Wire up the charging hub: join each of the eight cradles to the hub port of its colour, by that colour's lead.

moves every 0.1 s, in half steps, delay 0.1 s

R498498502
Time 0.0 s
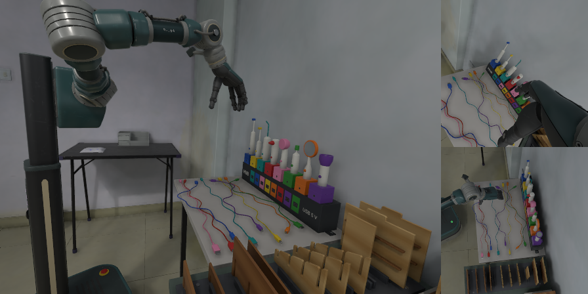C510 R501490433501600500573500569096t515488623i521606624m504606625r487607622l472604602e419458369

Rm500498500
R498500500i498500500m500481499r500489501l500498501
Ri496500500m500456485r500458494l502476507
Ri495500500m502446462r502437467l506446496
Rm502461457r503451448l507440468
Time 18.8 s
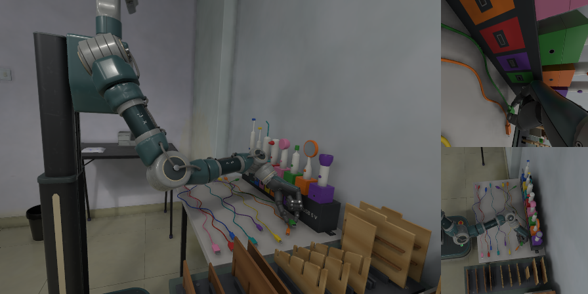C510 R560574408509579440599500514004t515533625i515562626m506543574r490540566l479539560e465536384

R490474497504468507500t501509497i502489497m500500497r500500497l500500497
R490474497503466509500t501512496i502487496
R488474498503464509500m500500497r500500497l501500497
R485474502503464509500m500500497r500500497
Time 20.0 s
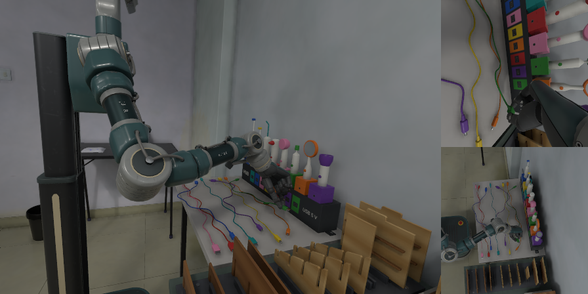C510 R550563408537584461557512581003t515533624i516560625m506544564r490541557l479541552e459526352

R473502506500462500500
R476504511500462500500m500501499r500501499l500501499
R487504515501464498500
R499502518503464497500
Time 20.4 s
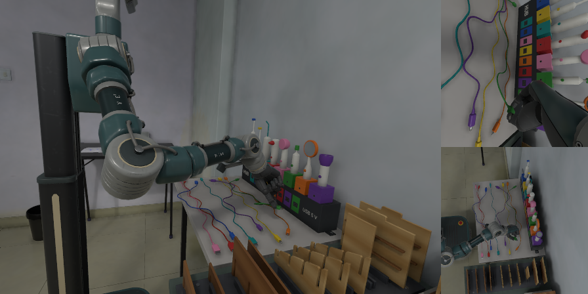C510 R546564411547584472532513594004t515533624i516560625m506545563r490542556l478541551e458521345

R507502519503464497500
R514502517504464495500
R514502515506464495500
R515504513506464495500
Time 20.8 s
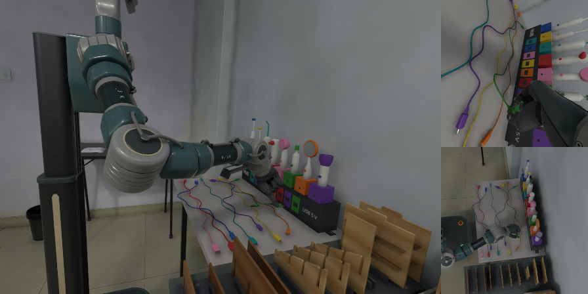C510 R549565415555583487509510599004t515533624i516560625m507545562r490542556l478542551e461517343

R517504512508464494500
R518506510508464494500
R517508507507464496500
R516506509507464496500
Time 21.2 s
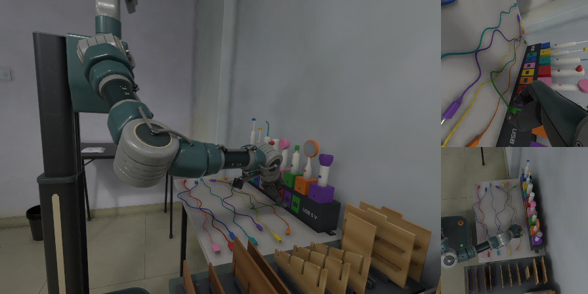C510 R553567418559581509480504598004t515533624i516560625m507545562r490542556l478542551e466515345

R516504509509468497500
R514506508507474496500
R516506509503484497500
R518506510
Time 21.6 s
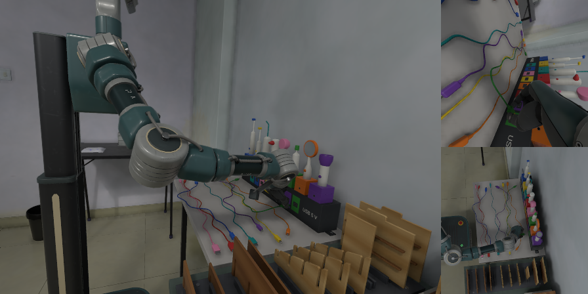C510 R557568420558578524462500592004t515533624i516560625m507545562r490542556l478542551e469517351

hold
R501500502500500500500
hold
hold
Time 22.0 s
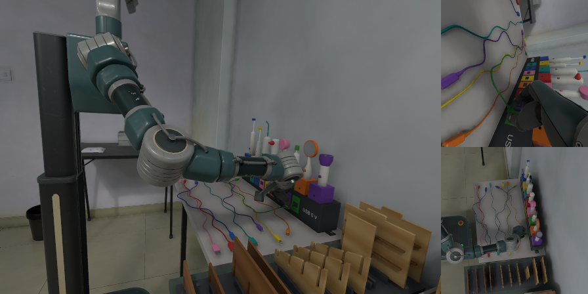C510 R559569420557578524461500592004t515533624i516560625m507545562r490542556l478542551e471518353

R505498504499496502500t501514495i502486495r500501500
R512496508499492504500t502518494i503482494
R512496508499494502500t502519493i503482493
R508496507
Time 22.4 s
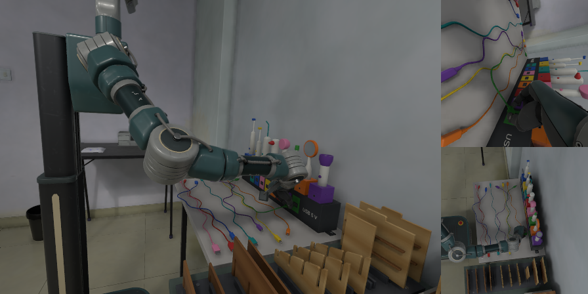C510 R562568422555579526458500591003t515534624i516560626m507545562r490543556l478542551e474517357

R507498504
R507498504i503482493
hold
R501498502
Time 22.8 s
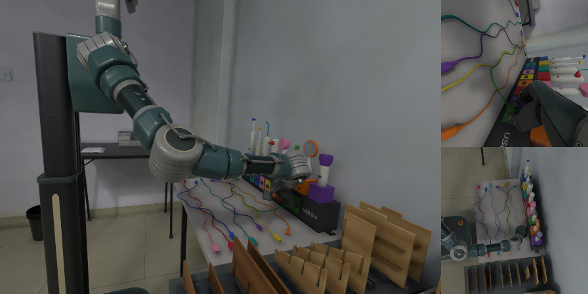C510 R563568422555579526457500590003t515534624i516560625m507545562r490543556l478542551e475517358

hold
hold
R504498501501500496500t503526489i505474488
R506498502502498492500t503528488i505472487
R508500502503498490500
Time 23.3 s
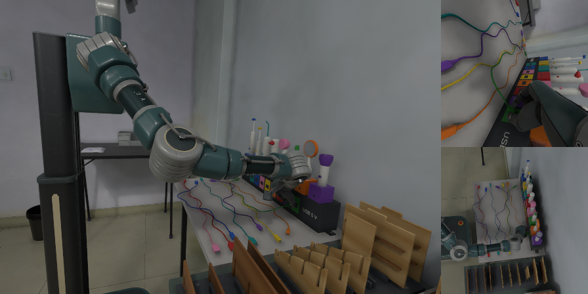C510 R563568422556578527457500590003t515535624i516560625m507545562r490543556l478542551e475517358

R510500503503498490500
Ri504471486
R507498504501500496500
hold
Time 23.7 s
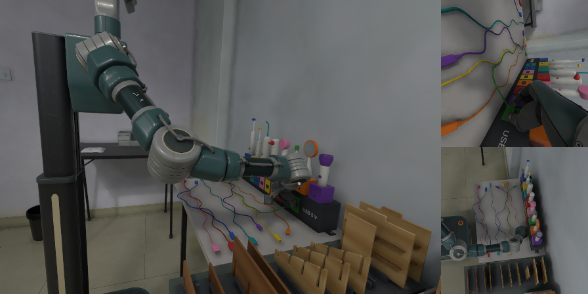C510 R564568422559575529455500589002t516535624i517560625m507545562r490543556l478542551e474518359

hold
R509496505
R513496506
R517496507
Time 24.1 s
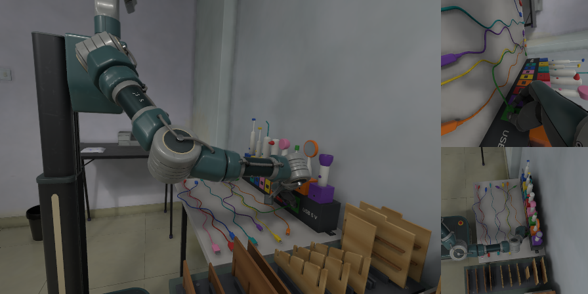C510 R564568422559575529455500589002t516535624i517560625m507545562r490543556l478542551e475518359

R517498507
R517498505
R520496504
R520496504
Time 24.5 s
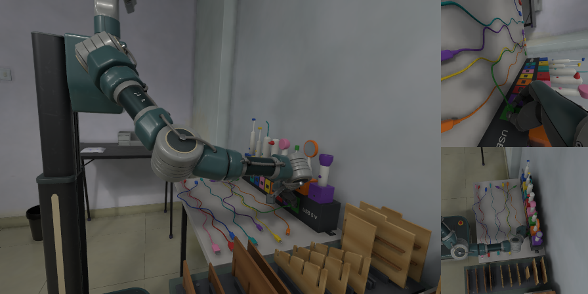C510 R565568423558576529455500589002t518535624i517560626m507545562r490543556l478542551e476518361

hold
hold
R505496506t500514495i502484494
R491496508t499500500i500499500
R491496508t500499500i500501500
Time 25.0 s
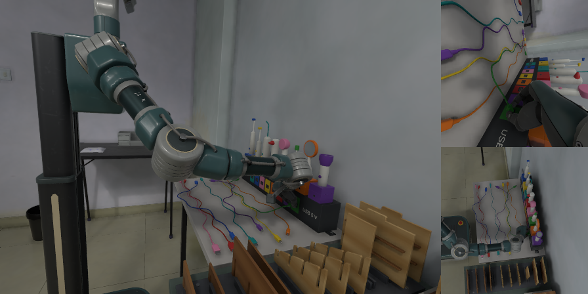C510 R565568423559575529455501589003t518535624i517560626m507545562r490543556l478542551e475518360

Ri500502500
Rt500500499i500503500
Rt500500499i500503500
Rt498495500i499506500m500499504r500499502l500499503
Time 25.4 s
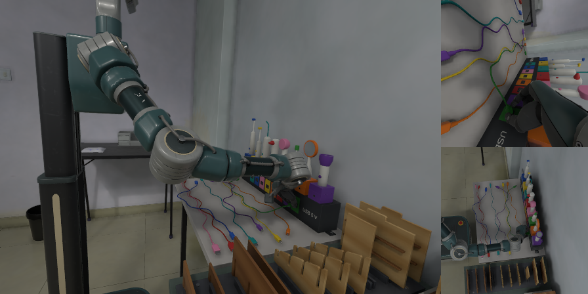C510 R565568424559575529456501590008t519530624i517563626m507545562r490543556l478542551e475518359

R495498503t496494500m500498507r500498506
R485488500499500502500t495495500m500499508r500499505l501498506
R472476496501502504500t497498500i499501500m500500506
R456464499500506513500t499500500m500500505r500500502l500500503
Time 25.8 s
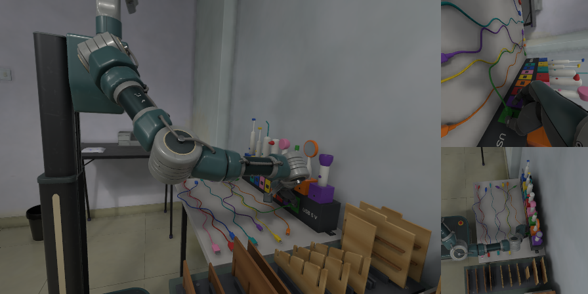C510 R563566424559576529456500590016t515525624i516568626m507543570r490541561l479540556e473518356

R445460510497510522500m500500502r500500502l500500502
R439462530498512529500m500500502r500500502l500500502
R434468545498514533500r500500502
R436478560498514535500
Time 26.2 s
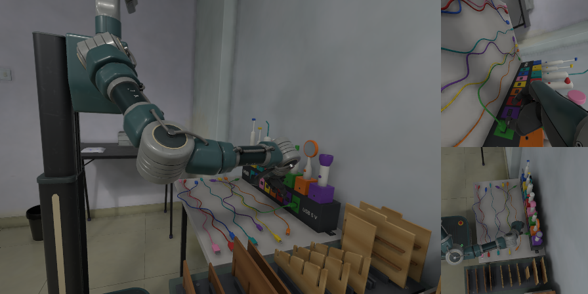C510 R552559426549583525462495592016t515525624i515568626m507543573r490541564l478539558e471515351

R440484568498514533500r500499501e514498515
R445492573498514533500r500499501e518502524
R446496574498514533500
R450498577498514533500
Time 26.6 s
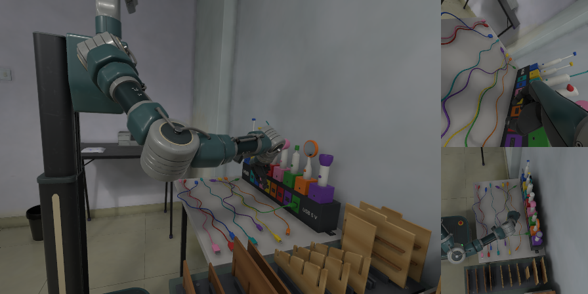C510 R537557442527595518476488596016t515525624i515568626m507543574r490540565l478539559e475515355

R450498577498514533500
R450498577498514533500
R448500574498514533500
R450500575498514533500
